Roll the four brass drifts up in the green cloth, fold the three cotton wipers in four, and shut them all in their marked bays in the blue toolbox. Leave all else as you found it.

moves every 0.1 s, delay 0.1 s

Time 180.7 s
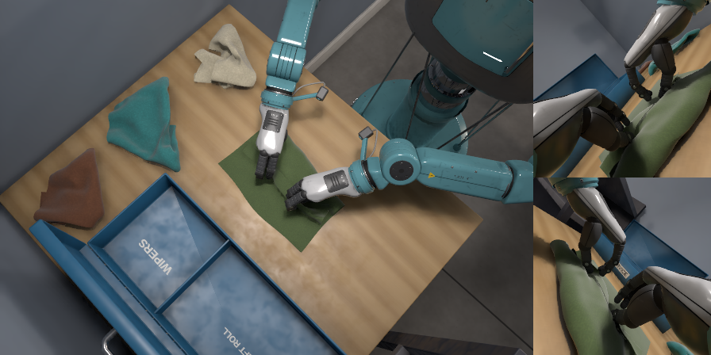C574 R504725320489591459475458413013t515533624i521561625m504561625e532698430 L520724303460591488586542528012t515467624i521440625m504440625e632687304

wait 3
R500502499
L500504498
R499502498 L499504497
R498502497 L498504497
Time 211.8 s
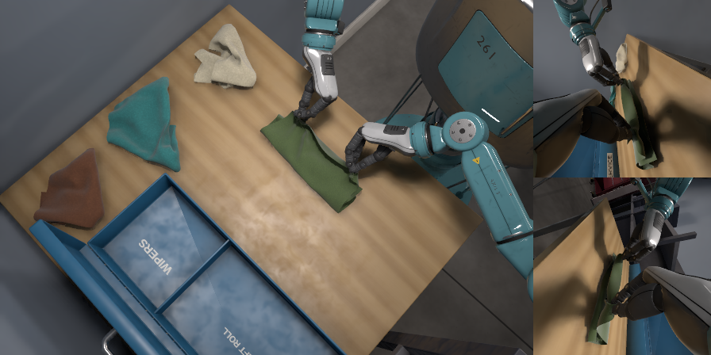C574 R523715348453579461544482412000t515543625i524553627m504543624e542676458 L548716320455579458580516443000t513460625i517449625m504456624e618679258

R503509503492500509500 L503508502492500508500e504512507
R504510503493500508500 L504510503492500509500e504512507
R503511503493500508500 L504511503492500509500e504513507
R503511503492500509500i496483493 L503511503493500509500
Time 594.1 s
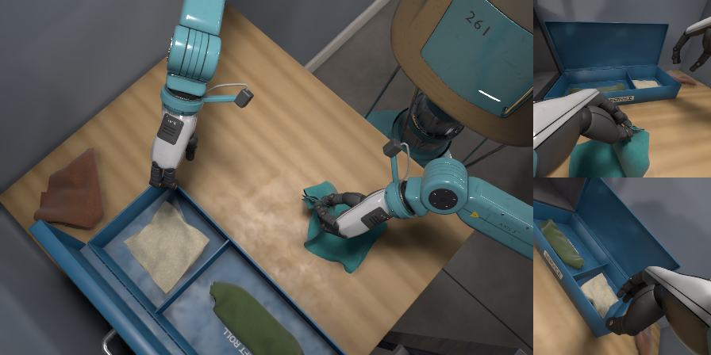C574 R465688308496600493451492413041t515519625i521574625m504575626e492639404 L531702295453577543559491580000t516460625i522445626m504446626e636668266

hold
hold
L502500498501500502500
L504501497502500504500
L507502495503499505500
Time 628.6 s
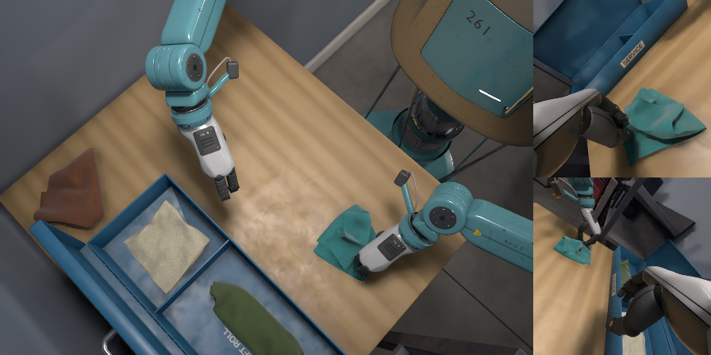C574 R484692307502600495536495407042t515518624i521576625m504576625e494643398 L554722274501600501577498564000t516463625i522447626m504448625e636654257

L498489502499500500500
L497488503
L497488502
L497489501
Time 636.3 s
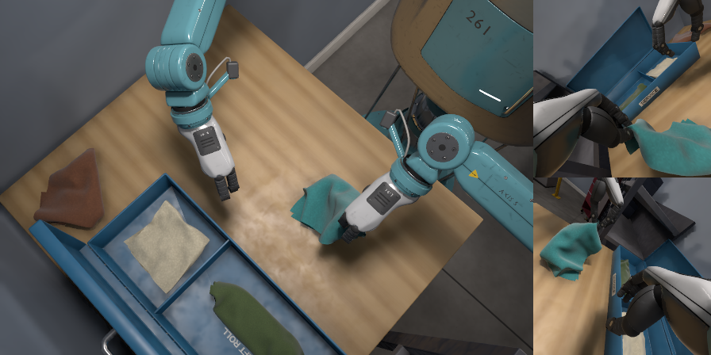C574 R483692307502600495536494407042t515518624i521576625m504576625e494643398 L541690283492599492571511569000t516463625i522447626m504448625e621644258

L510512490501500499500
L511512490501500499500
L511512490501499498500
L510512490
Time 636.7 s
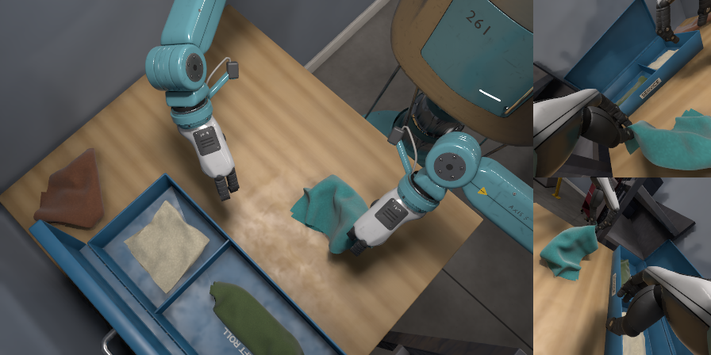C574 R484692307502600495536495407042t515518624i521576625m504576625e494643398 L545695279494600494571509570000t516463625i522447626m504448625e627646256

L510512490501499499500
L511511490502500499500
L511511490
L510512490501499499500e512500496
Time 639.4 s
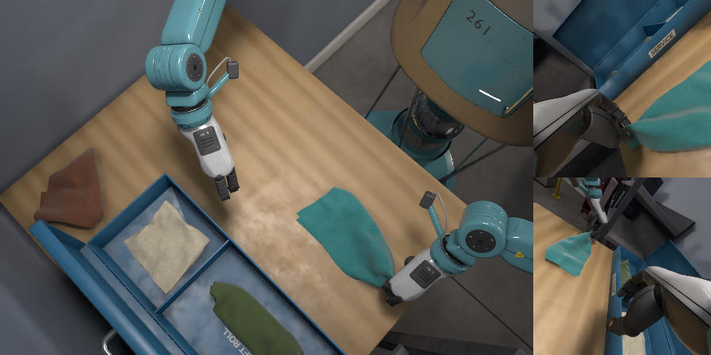C574 R483692307502600495536495407042t515518624i521576625m504576625e494643398 L564716261500600500569500572008t515464624i521442625m504441625e648649253

L501498499t500504500i500497500m500498500
L501497498t500508500i500493500m500492500
L501496498t500502500i500498500m500498500
L502493499500501500500t500506500i500493500m500493500
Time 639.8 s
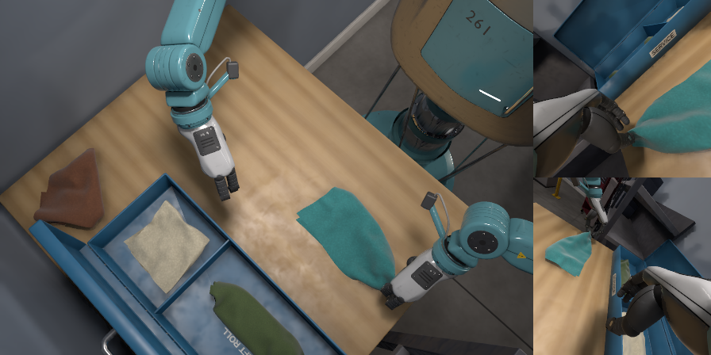C574 R483692307502600495536495407042t515518624i521576625m504576625e494643398 L565715260500600500569500572021t515471624i521435625m504435625e649649252

L503490500500502501500t500502500i500498500m500498500
L504487500501503503500t500508500i500492500m500492500
L506485501501503504500t500503500i500498500m500498500
L507484501500503504500t500507500i500494500m500494500
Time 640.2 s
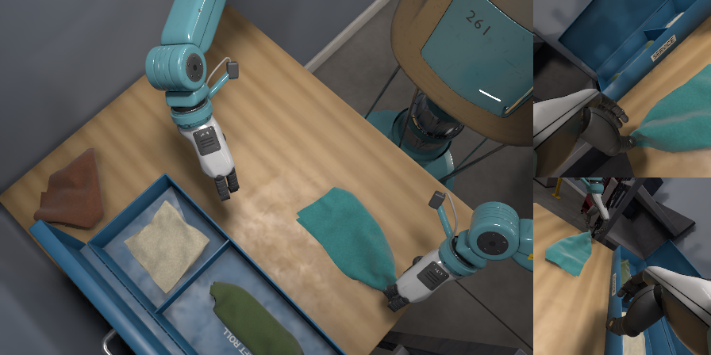C574 R483692307502600495536494407042t515518624i521576625m504576625e494643398 L566710260497600501571501570032t515476624i521430625m504430625e653646251

L507483502500504504500
L510483502500505505500
L513482503499506506500
L517482505499507507500
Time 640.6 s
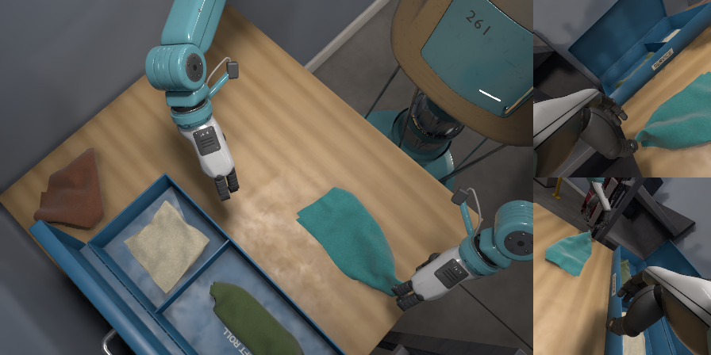C574 R483693307502600495536494407042t515518624i521576625m504576625e494643398 L570703261490600501575507565041t515481624i521426625m504425625e662643251

L520482507499508507500
L520483507499508507500
L519484507499507507500
L515488506500506505500
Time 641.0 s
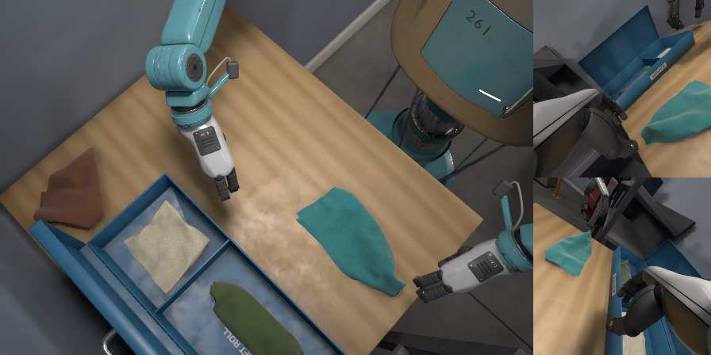C574 R484692307502600495536494407042t515518624i521576625m504576625e494643398 L577695264480598500581517556041t515481624i521425625m504425625e677638253

L510492504500504503500
L504496501500502502500
L501499500
hold
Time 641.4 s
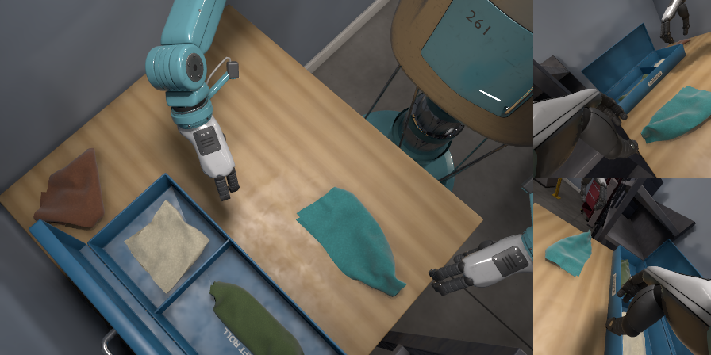C574 R483692307502600495536494407042t515518624i521576625m504576625e494643398 L581692265475597501583521552041t515481624i521425625m504425625e682636254

hold
R506500497
R513501495501498500500t500499500m500501500
R521503492501496500500
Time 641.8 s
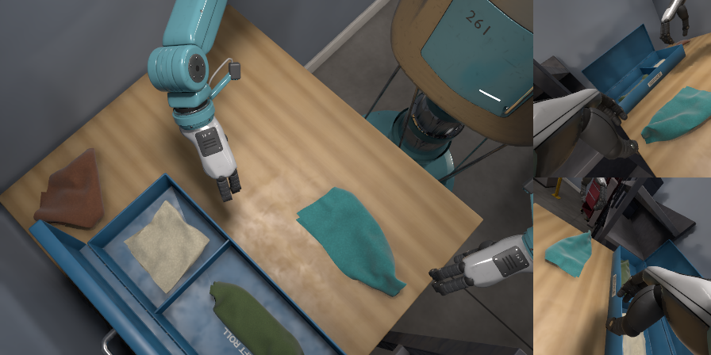C574 R486693306502600495537495407043t515518624i521576625m504576625e494644398 L581692265475597501583520552041t515481624i521425625m504425625e682636254

R526503490501495500500i500501500
R529504489501495500500
R530505489501495500500t500499500
R529506489501496500500i500501500
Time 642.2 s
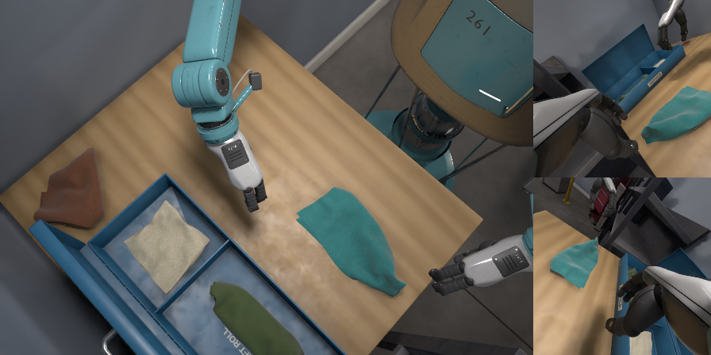C574 R498694302502600497544497410044t515518624i521576625m504577625e495645394 L581692265475597501583520552041t515481624i521425625m504425625e682636254

R529506488501496501500m500501500
R529507488501496501500
R529507489501495500500
R528508489501495500500e505503486
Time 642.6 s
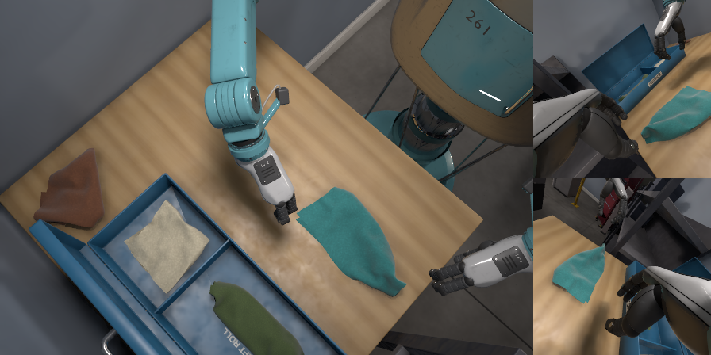C574 R510697297501600499549498413045t515517624i521577625m504577625e497647388 L581692265475597501583520552041t515481624i521425625m504425625e682636254

R528508489500496500500t500499500e505502486
R528509489500496501500
R528509489501496501500
R528509488501496500500
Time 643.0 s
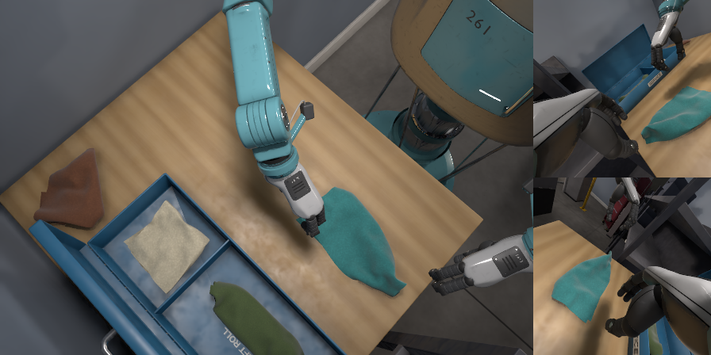C574 R522701292500600500555500416046t515516624i521577625m504577625e500649382 L581692265475597501583520552041t515481624i521425625m504425625e682636254

R528510488500497500500
R528510489500497500500
R528510489500496500500
R527511489500496501500
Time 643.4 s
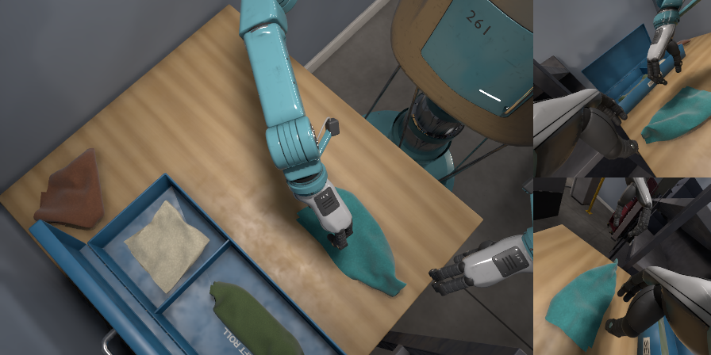C574 R534705287500600500559500419046t515516624i521577625m504577625e504652375 L581692265475597501583520552041t515481624i521425625m504425625e682636254

R527512489501497501500
R527513489501497500500
R525516490500497500500
R521520491
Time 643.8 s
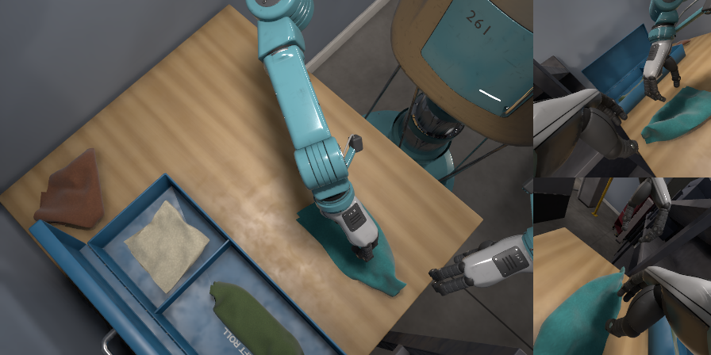C574 R545711282500600502563502422046t515516624i521577625m504577625e510655367 L581692265475597501583520552041t515481624i521425625m504425625e682636254

R516523492500499500500e513508489
R511524494
R505523496
R502518499
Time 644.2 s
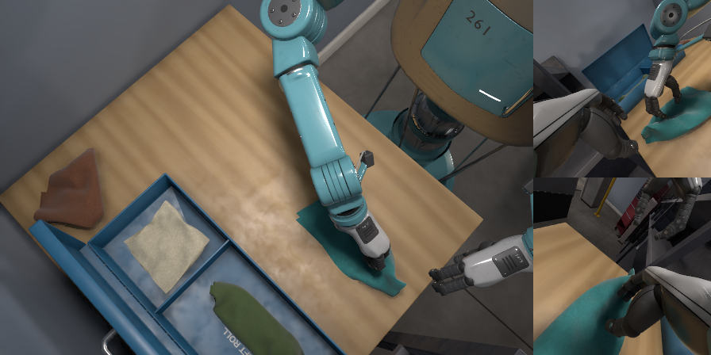C574 R550721280500600502563502423046t515516624i521577625m504577625e515659364 L581692265475597501583520552041t515481624i521425625m504425625e682636254

R501513500
hold
R500502500
hold
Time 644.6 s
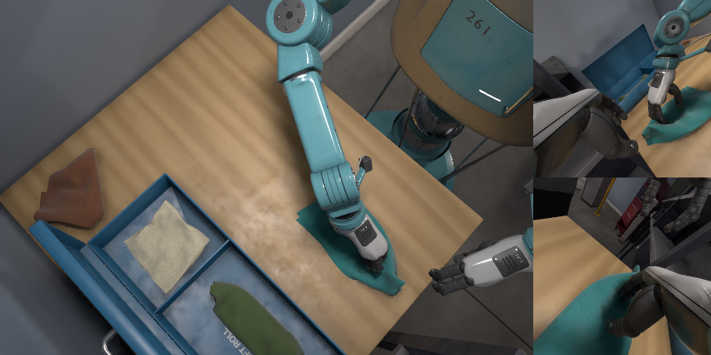C574 R551724280500600502563501423046t515516624i521577625m504577625e517661364 L581692265475597501583520552041t515481624i521425625m504425625e682636254

hold
R500501500
R500503500
R500504500
R500504500
R500503500
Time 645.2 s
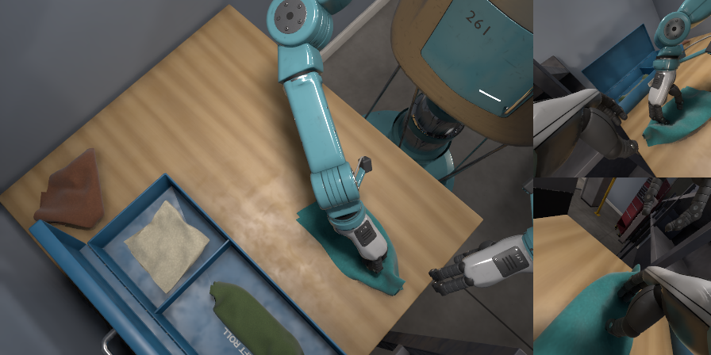C574 R550726280500600502563502423046t515516624i521577625m504577625e517661364 L581692265475597501583520552041t515481624i521425625m504425625e682636254

R500504500
R500504500
R500505500i500501500
Rt501505500i500496500m500496500
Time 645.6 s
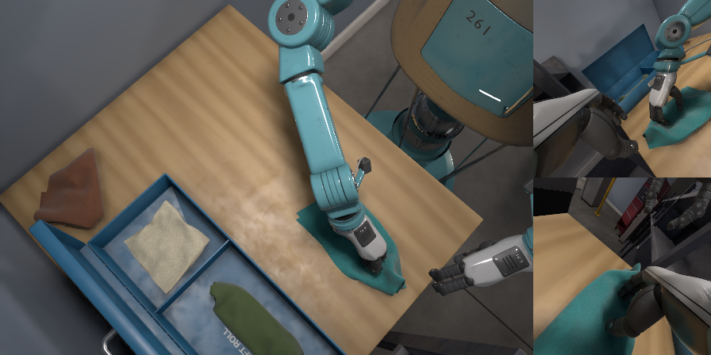C574 R551727280500600501563501423046t515516624i521577625m504577625e518662364 L581692265475597501583520552041t515481624i521425625m504425625e682636254

Ri500496500
R499505501m500496500
Rt500504500i500496500m500496500
Rt500504500i500496500m500496500
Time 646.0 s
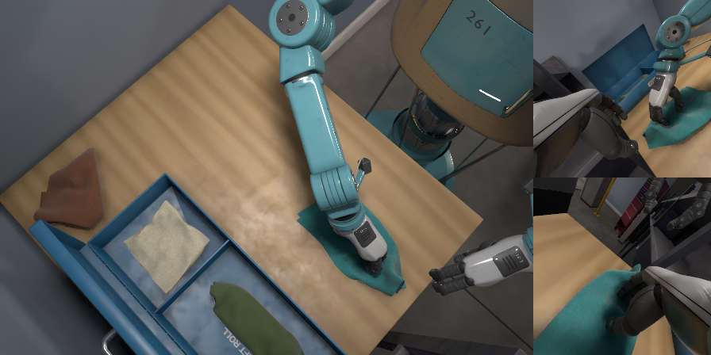C574 R551727279500600501563501423039t515519624i521574625m504573625e518662363 L581692265475597501583520552041t515481624i521425625m504425625e682636254

Rt500504500i500496500m500496500
Rt500504500i500496500m500496500
Rt500505500i500496500m500496500
Rm500496501
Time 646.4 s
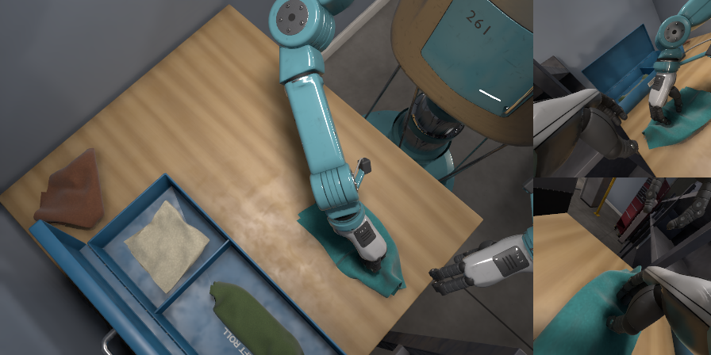C574 R551727279500600501563501423033t515522624i521570625m504569625e518662363 L581692265475597501583520552041t515481624i521425625m504425625e682636254

R499504501t500505500i500496501m500496501
Rt500506500m500496501
R500505501i500495500m500495500
Rt500505500i500493500m500494500
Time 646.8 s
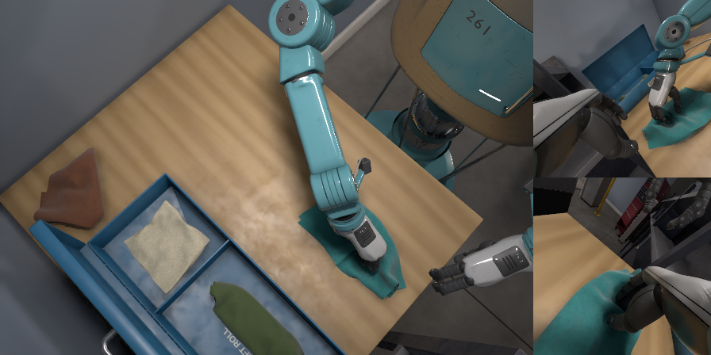C574 R551726279500600501563501423024t515527625i521566626m504565626e518662363 L581692265475597501583520552041t515481624i521425625m504425625e682636254

R499505502t500505500m500494500
Rt500506500i500494500m500495500
Rt500506500i500493500m500495500
Rt500507500i500493500m500494500
